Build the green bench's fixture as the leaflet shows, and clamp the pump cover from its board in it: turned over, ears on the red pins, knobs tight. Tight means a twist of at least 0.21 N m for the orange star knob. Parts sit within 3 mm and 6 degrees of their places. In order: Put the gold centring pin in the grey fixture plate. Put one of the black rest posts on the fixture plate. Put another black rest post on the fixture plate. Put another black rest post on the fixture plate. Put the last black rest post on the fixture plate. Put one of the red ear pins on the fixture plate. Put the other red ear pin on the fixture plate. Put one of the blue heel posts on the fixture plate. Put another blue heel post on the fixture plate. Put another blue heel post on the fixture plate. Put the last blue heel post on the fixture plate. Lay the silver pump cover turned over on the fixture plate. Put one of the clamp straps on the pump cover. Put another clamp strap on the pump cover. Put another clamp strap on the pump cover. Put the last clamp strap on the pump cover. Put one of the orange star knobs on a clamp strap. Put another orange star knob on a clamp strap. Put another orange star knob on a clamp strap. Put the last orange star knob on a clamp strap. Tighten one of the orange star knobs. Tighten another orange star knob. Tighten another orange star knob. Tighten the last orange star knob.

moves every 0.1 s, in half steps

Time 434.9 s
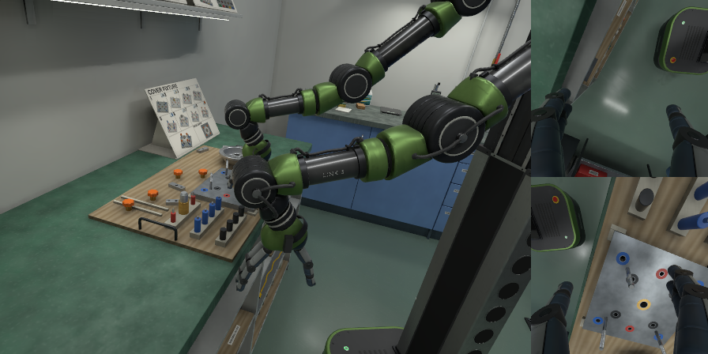C524 R504615492500600500401500485126t500425646i512574647m488574647e567529501 L520615383500600500599500515126t500575645i512426647m488426647e583529392

R504498500t500501500i500499500m500499500 L504498500t500499500i500501500m500501500
R498496499498494503500t500509500i500491500m500491500 L499498497496494503500t500491500i500509500m500509500
R488494500497484510500t500512500i500488500m500488500 L495500493491486509500t500488500i500512500m500512500
R477488501494468519500t500511500i500489500m500489500 L486500483483474518500t500489500i500511500m500511500
R467480502492450527500t500510499i500490499m500490499 L482500474475460525500t500489500i500511500m500511500
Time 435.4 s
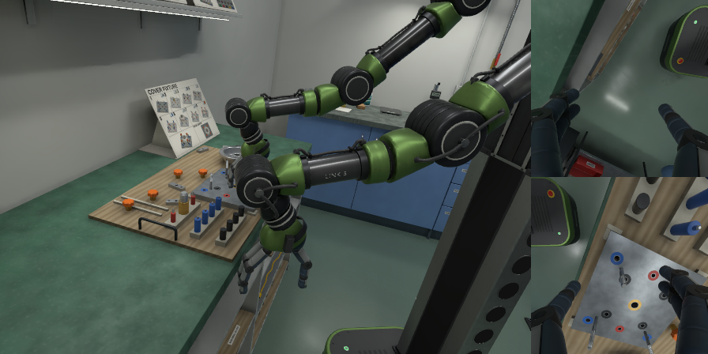C524 R500614492494600497404493474107t500437646i512561647m488561647e568530501 L518616381495600493597507524108t500563646i512438647m488438647e585531392

R466472504492436530500t500511500i500489500m500489500 L481496469472446530500t500489500i500511500m500511500
R468462508496428532500t500511500i500489500m500489500 L484490468470438534500t500489500i500511500m500511500
R476454510501424531500t500512500i500488500m500488500 L490484469473434535500t500489500i500511500m500511500
R485448515507422529500t500511500i500489500m500489500 L495480472476432535500t500489500i500511500m500511500
R497442521514420524500t500511500i500489500m500489500 L504474477481430533500t500489500i500511500m500511500
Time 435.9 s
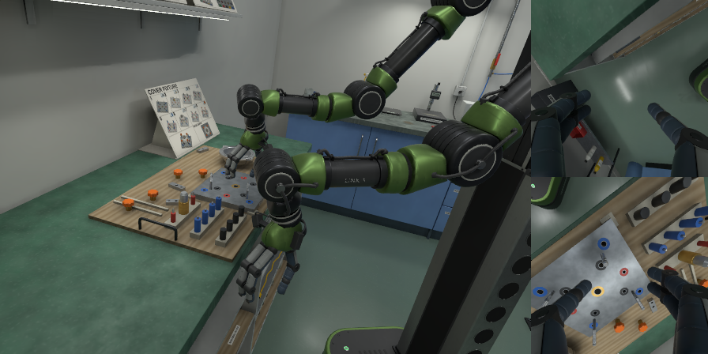C524 R494606493476596487435474428074t500454646i512545647m488545647e580540502 L514613373481592467571536560075t500547646i512454647m488454647e596540394

R512440527519420520500t500511500i500488500m500488500 L512470479486428533500t500489500i500512500m500512500
R532444536525422512500t500512500i500488500m500488500 L518468485490426534500t500489500i500512500m500512500
R554450546533424507500t500512500i500489500m500489500 L525466489496426532500t500488500i500512500m500512500
R575452558538426501500t500507499i500495499m500495499 L528464495501424531500t500495499i500503499m500503499
R591450567544430495500t500503500i500497500m500497500 L531464501508424527500t500487497i500510498m500510498
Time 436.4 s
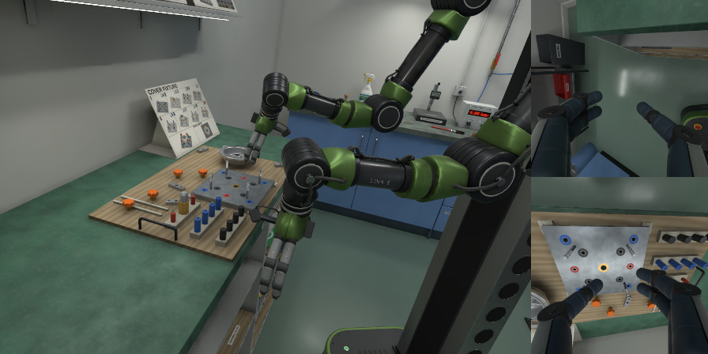C524 R501595502475597492482487402046t500468646i512531647m488531647e597549505 L518607370482586453525550583047t500533646i512468647m488468647e609547396

R600444574549434491500t500506499i500495499m500495499 L531468506516426525500t500496499i500503499m500503499
R606438580552440485500t500513497i500490498m500490498 L526472510522426522500t500489498i500509499m500509499
R606434580553448484500t500504499i500497499m500497499 L523474513530428517500t500503501i500499501m500499501
R601432577551456483500t500497501i500502501m500502501 L520474518536428513500
R585438566543466485500 L517474523540430511500
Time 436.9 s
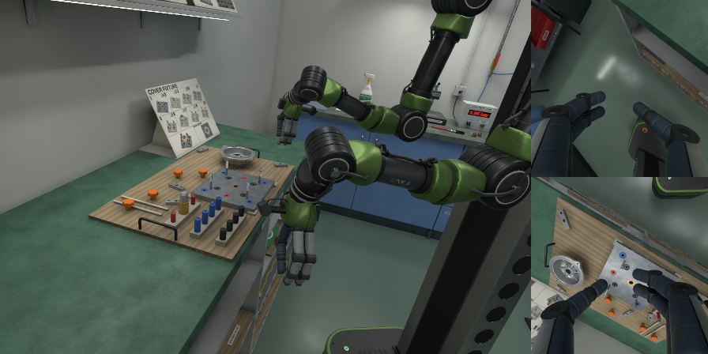C524 R525580520483596521529525408037t500473645i512527646m488527646e619555508 L523600373495593464464532588039t500528645i512472646m488472646e617550396

R564450549532478488500t500495501i500503501m500503501 L514472528543432510500
R541468530521488491500 L509468533543436508500
R522486514 L508466534544440506500
R509496505504498497500 L506470531539450504500
L504476525531464501500
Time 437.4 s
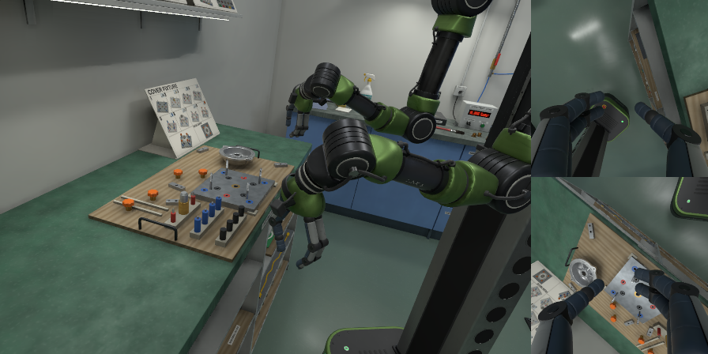C524 R532575526486594531538534414042t500470645i512529647m488529647e626556510 L525594381500600493427505569041t500530645i512471647m488471647e620551394

L504484518521478500500
L502490508
L503494504503496502500
hold
hold
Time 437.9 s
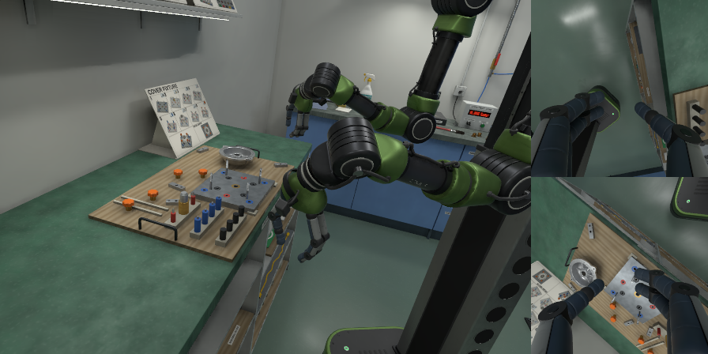C524 R532575526486594531538534414042t500470645i512529647m488529647e626556510 L525592382500600500423500563041t500530645i512471647m488471647e621552394

hold
L503500499
hold
R504498500 L505500498
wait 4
B503500496
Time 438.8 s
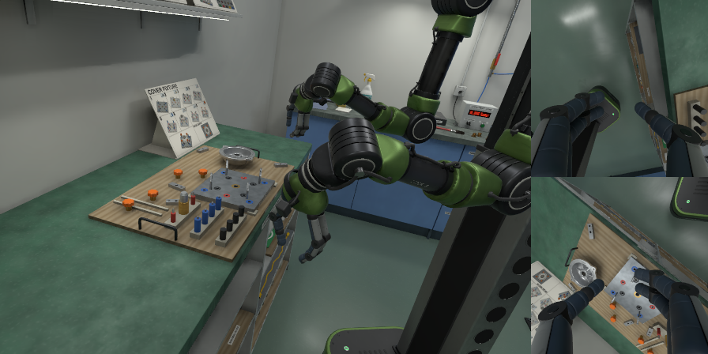C524 R532575526486594531538534414042t500470645i512529647m488529647e626556510 L526593382500600500423500564041t500530645i512471647m488471647e622552394

B511498486
B522496473
B532494460
B541493448
B548491439
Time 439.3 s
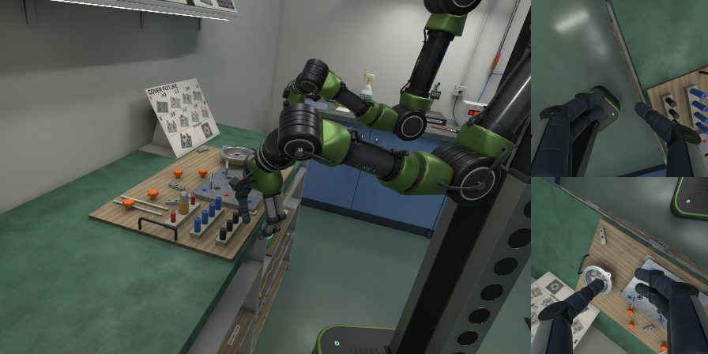C524 R527574542490594533526534410042t500470645i512529647m488529647e620556514 L502592401499600500432499573041t500530645i512471647m488471647e602552399

B553489434
B554489431
B553489432
B550490436
B545491443
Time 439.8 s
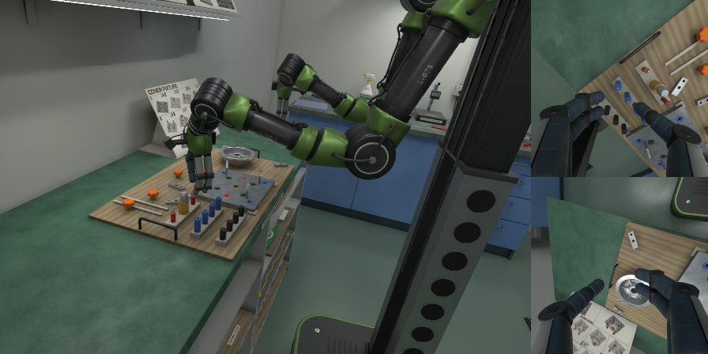C524 R522575575498594534504534406042t500470645i512529647m488529647e606556525 L465593443500600500451500587041t500530645i512471647m488471647e562552418

B537493452
B528495464
B517497478
hold
hold
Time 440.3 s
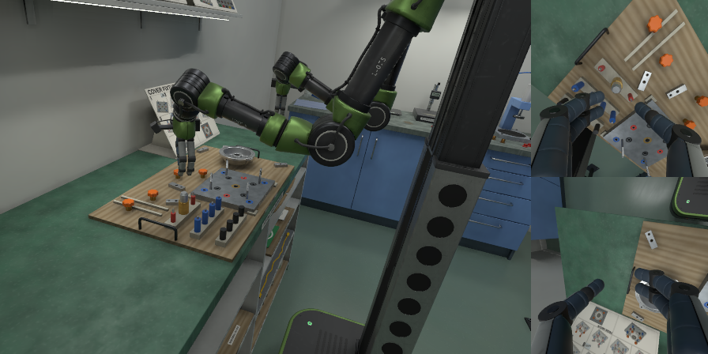C524 R523575588502594534495534406042t500470645i512529647m488529647e602556531 L454593462500600500459500591041t500530645i512471647m488471647e546552430

hold
hold
hold
hold
hold
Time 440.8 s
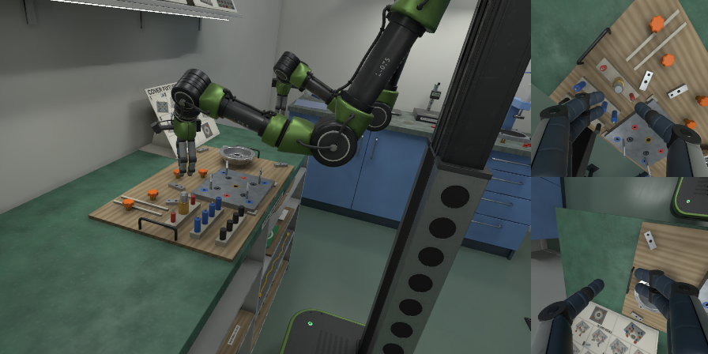C524 R523575587502594534496534406042t500470645i512529647m488529647e601556531 L454593461500600500459500591041t500530645i512471647m488471647e546552430

hold
hold
hold
R503498499
hold
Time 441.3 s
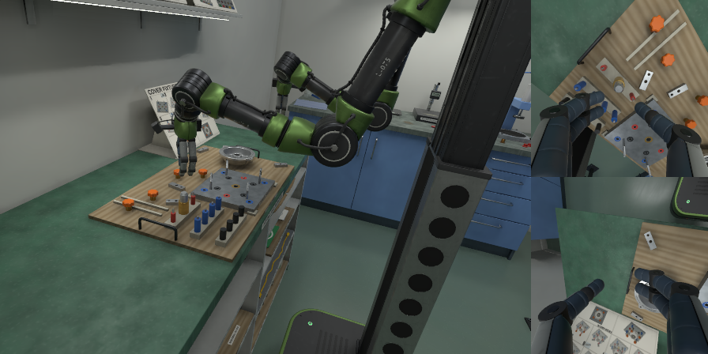C524 R524575587501594534496534406042t500470645i512529647m488529647e601556531 L455593461500600500459500591041t500530645i512471647m488471647e546552429

R500500500
R503506499e500506500 L502506501e497506501
R503520499e500522500 L503520499e500522500
R503538499e500538500 L504538497e500538500
R503550499e497548501 L503550499e498548499
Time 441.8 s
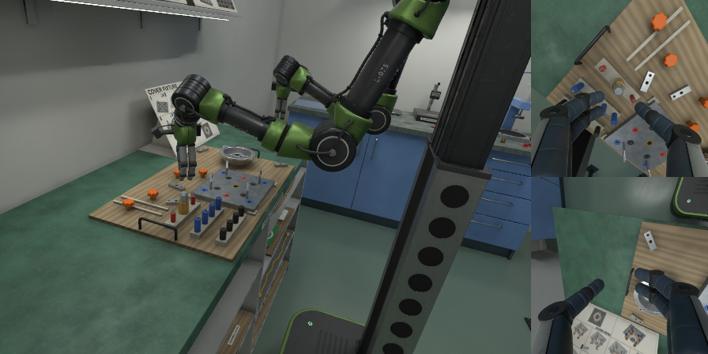C524 R524579587501594534496534406042t500470645i512529647m488529647e602559531 L455597461500600500459500591041t500530645i512471647m488471647e546555430

R503550499e497552501 L503550499e497550501
R503538499e497544501 L502538501e497542501
R503520499
hold
hold
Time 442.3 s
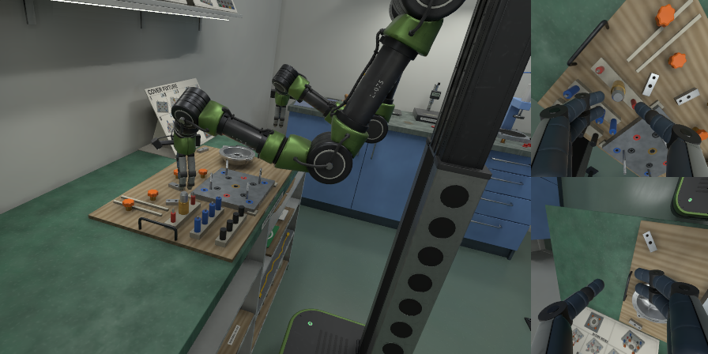C524 R524585587501594534496534406042t500470645i512529647m488529647e601566531 L454603461500600500459500591041t500530645i512471647m488471647e546562430

R503500499
hold
hold
hold
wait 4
L504520497500488500500
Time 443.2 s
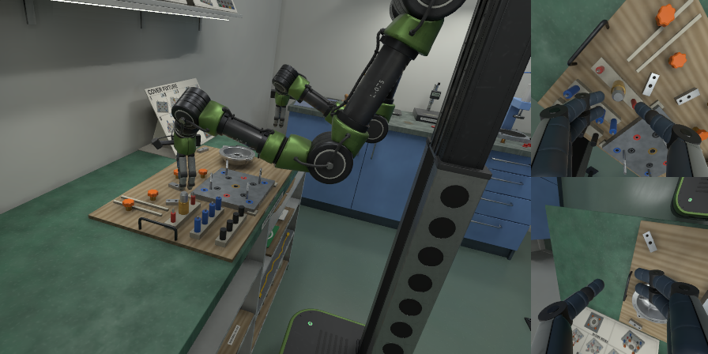C524 R524585587501594534496534406042t500470645i512529647m488529647e601566531 L455603461500600500459500591041t500530645i512471647m488471647e546562430

L504542497500478500500
L506564497500476500500
L505572498500482500500t500497500i500504500m500504500
L504570497t500490500i500510500m500510500
L503560499t500496499i500503499m500503499
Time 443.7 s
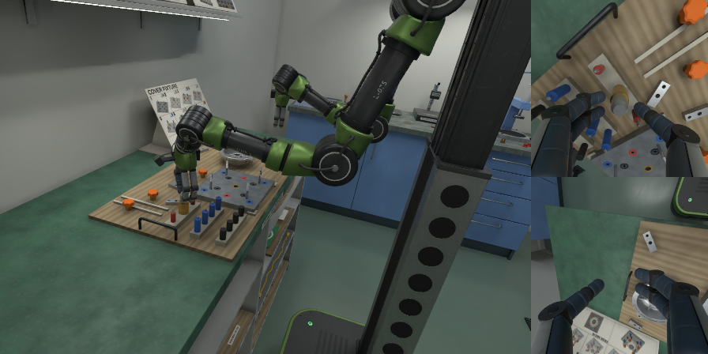C524 R524585587501594534496534406042t500470645i512529647m488529647e602566531 L455615461500600500447500585036t500527645i512474647m488474647e549563429

L503538499t500499500i500502500m500502500
Lt500499500i500504500m500504500
Lt500494499i500505499m500505499
Lt500487496i500510497m500510497
Lt500500501i500501500m500501500
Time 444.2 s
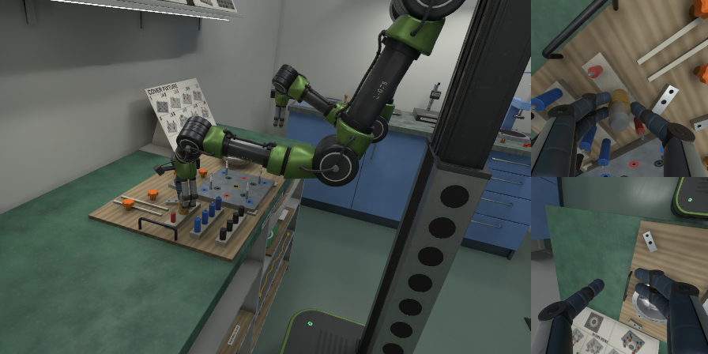C524 R524585587501594534496534406042t500470645i512529647m488529647e601566531 L455620461500600500447500585023t500521644i512481646m488481646e549563429

L501496498t500496499i500504499m500503499
L501480498t500490497i500509498m500508498
L503458499t500485494i500511496m500511496
L506428506
L514410517500504500500t500485494i500512496m500512496
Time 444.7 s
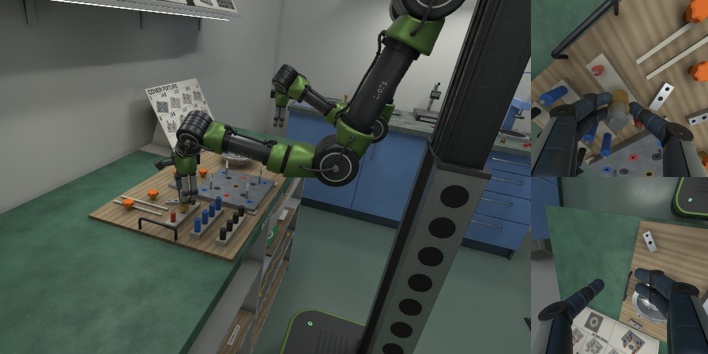C524 R523585587501594534496534406042t500470645i512529647m488529647e602566531 L455615461500600500447500585021t500520644i512482646m488482645e550563429

L535416552500514500500t500486495
L560436586500524500500
L580464616500532500500
L587480624500534500500
L589492628500536500500
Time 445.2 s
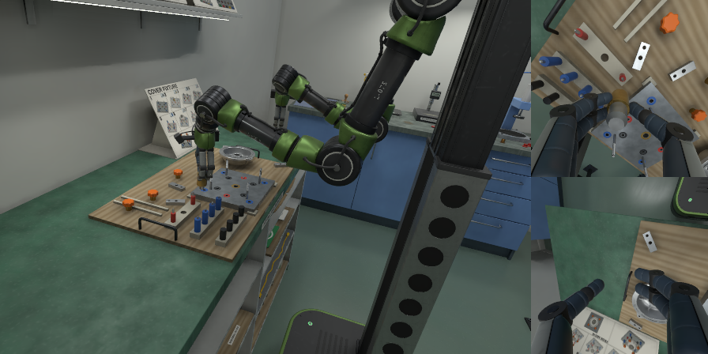C524 R524585587501594534496534406042t500470645i512529647m488529647e602566531 L467603479499600500462500593021t500520644i512482646m488482646e553564432

L588498625501536498500
L584504620501534498500
L579512613501532498500
L569528598502528501500
L558546581503522499500
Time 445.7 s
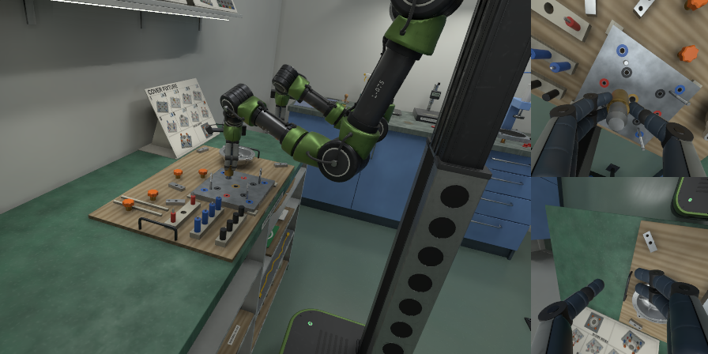C524 R524585587501594534496534406042t500470645i512529647m488529647e601566531 L484605504500600499486501599021t500520644i512482646m488482646e556564437

L540554552503514499500
L523552529501508498500
L510534510
L503516502
L503502499502500501500
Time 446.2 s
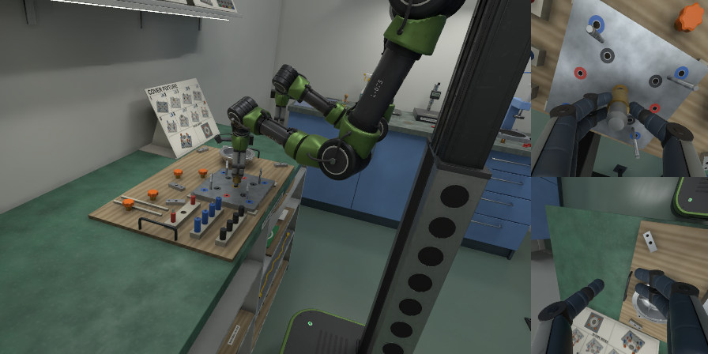C524 R524585587501594534496534406042t500470645i512529647m488529647e601566531 L490615511500600499493501600021t500520644i512482646m488482646e557564438

hold
hold
L501496498
hold
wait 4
L500494500
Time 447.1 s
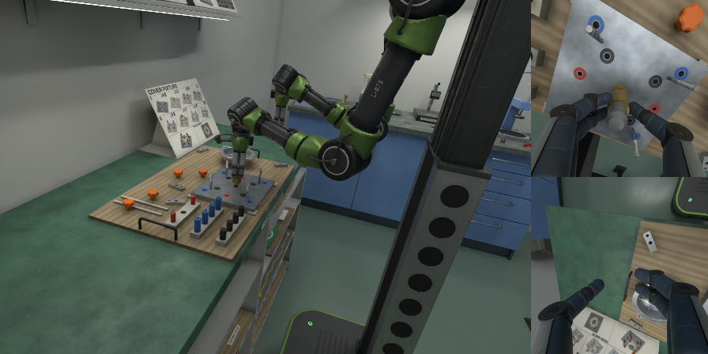C524 R524585587501594534496534406042t500470645i512529647m488529647e601566531 L490615511500600500493500600021t500520644i512482646m488482646e557564438

hold
hold
hold
hold
L502498501495500502500
L501500503489500503500
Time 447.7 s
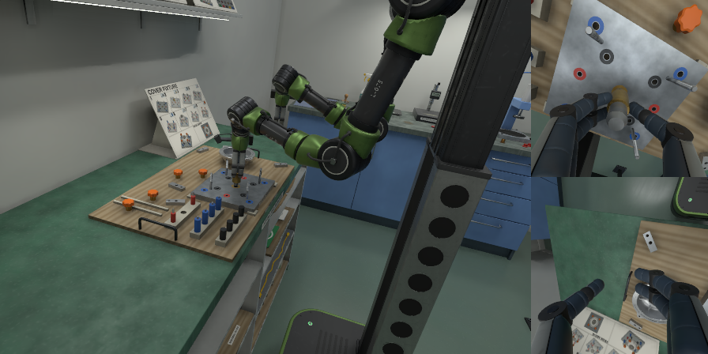C524 R524585587501594534496534406042t500470645i512529647m488529647e601566531 L489615512500600499493501600021t500520644i512482646m488482646e557564439

L501504503489500503500
L501506503
L501510498
L501510498
L501510498
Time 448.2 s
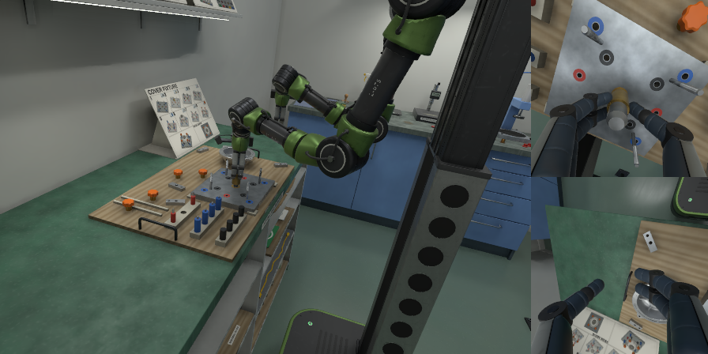C524 R524585587501594534496534406042t500470645i512529647m488529647e601566531 L489617512499600494493505600021t500520644i512482646m488482646e556563440

L503512499
L503510499
L503510499
L501506498
hold
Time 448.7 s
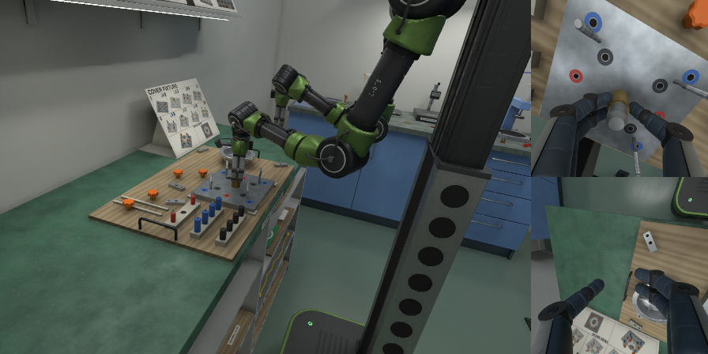C524 R524585587501594534496534406042t500470645i512529647m488529647e601566531 L489620512499600494493505600021t500520644i512482646m488482646e556563440

hold
L501502498t500490497i500510497m500509497
Lt500497499i500503499m500503499
L501500498t500501500i500499500m500499500
Lt500502500i500498500m500498500
Lt500503500i500497500m500497500
Lt500503500i500497500m500497500
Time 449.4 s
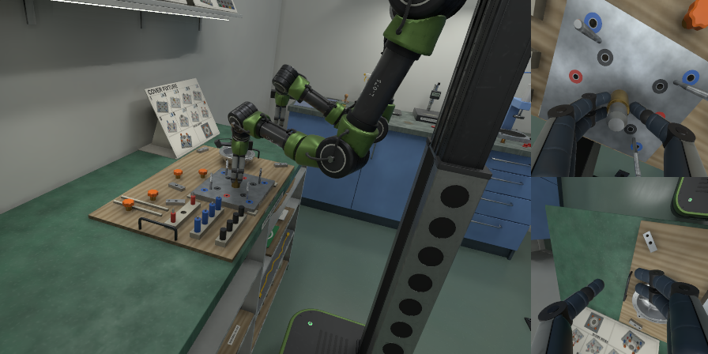C524 R524585587501594534496534406042t500470645i512529647m488529647e601566531 L489620512499600495493505600026t500522644i512480646m488479646e556563440

hold
Li500497500m500497500
Lt500502500i500497500
Lt500502501m500497501
L503496499t500502501i500498501
L503480499
L502458497
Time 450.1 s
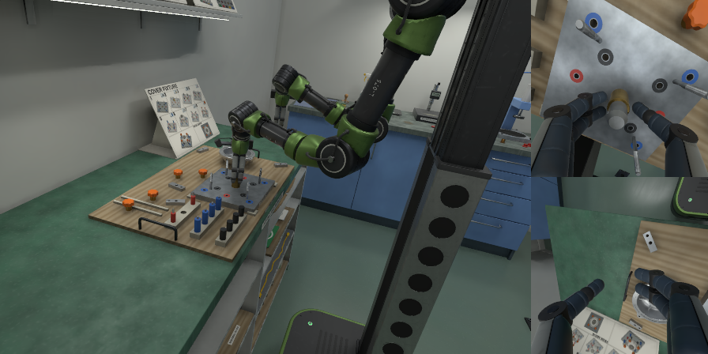C524 R524585587501594534496534406042t500470645i512529647m488529647e601566531 L489618512499600495493505600035t500526645i512475647m488474647e556564440

L500430479500496500500t500501500i500499500
L499414456500488500500t500498501i500503500m500503500
L498426417500476500500t500496499i500504499m500504499
L497450382503468499500t500497500i500503500m500502500
L496478356503460499500t500495499i500505499m500505499
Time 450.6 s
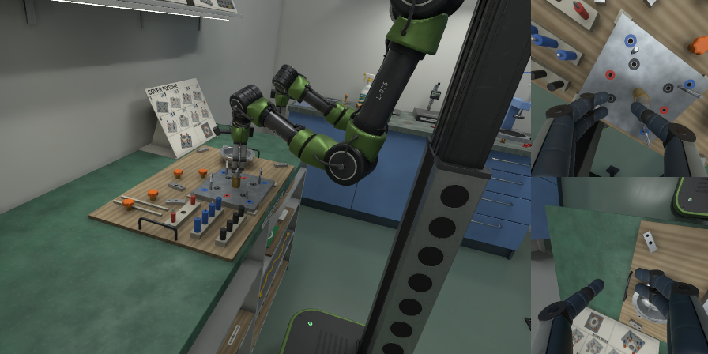C524 R524585587501594534496534406042t500470645i512529647m488529647e601566531 L489605501499600495482504598030t500524645i512477646m488477646e560565434

L496490347503458499500t500500501i500499500m500500501
L497498345502458501500i500499500
L496500347502458501500m500498500
L498502348502458501500t500501500m500499500
L497502349500456500500
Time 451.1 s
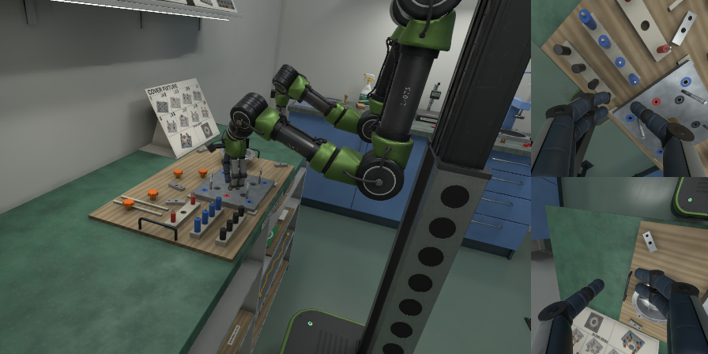C524 R524585587501594534496534406042t500470645i512529647m488529647e601566531 L487604465500600499450501586030t500524646i512477646m488477647e575566424

L496506351500458500500
L497514358500460500500
L498532373500464500500
L499550392499470502500
L498560426499480502500
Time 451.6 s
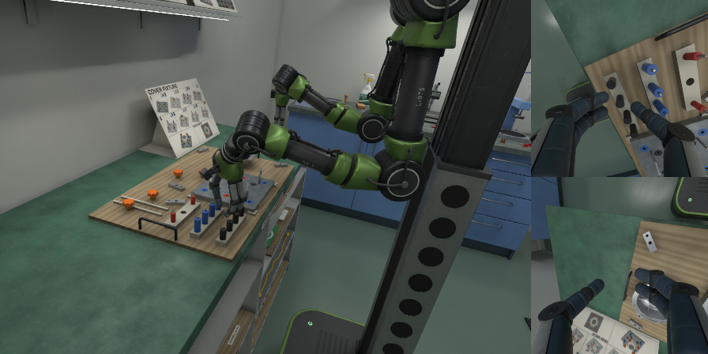C524 R524585587501594534496534406042t500470645i512529647m488529647e601566531 L487608439501600500429500571030t500524646i512477646m488477647e584566424

L501558457499488502500
L501538482
L501518494
hold
hold
hold
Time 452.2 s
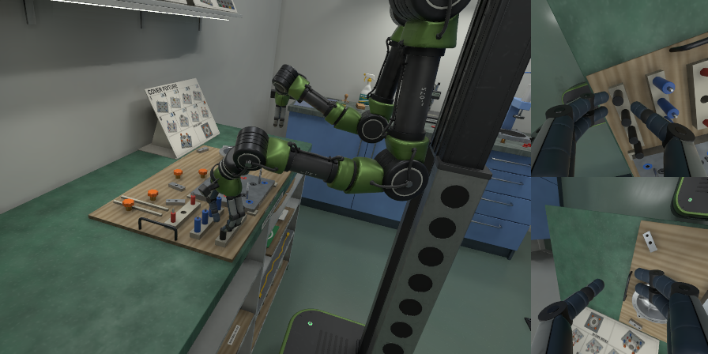C524 R524585587501594534496534406042t500470645i512529647m488529647e601566531 L486616434500600500426500567030t500524646i512477646m488477647e586566425

hold
hold
L504512500
L507526499t500496500i500504500m500505500
L507536499t500489500i500511500m500511500
L505534498t500495499i500503499m500504499
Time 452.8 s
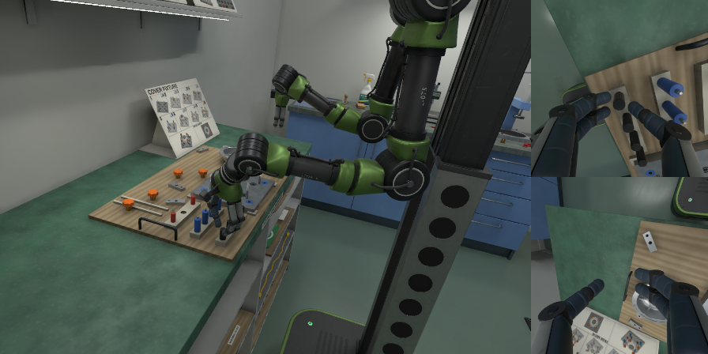C524 R524585587501594534496534406042t500470645i512529647m488529647e601566531 L487620434500600500426500567019t500518646i512482647m488483647e586566425

L503522499t500498500i500502500m500503500
Lt500499500i500501500m500501500
Lt500492498i500506499m500507499
Lt500485494i500511496m500512496
Lt500499500i500501500m500501500
